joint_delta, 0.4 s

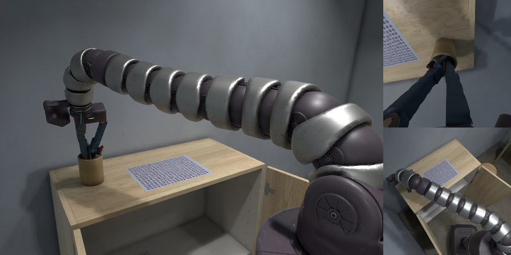R joints -42 30 -13 -3 -14 29 31, 503 674 121, 35 17 -92, -56 82 -6, 11. Torso joints 432. Camera -339 215 488, 95 10 -29, 11 -99 3

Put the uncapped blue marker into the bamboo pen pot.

R506500497503501496503489
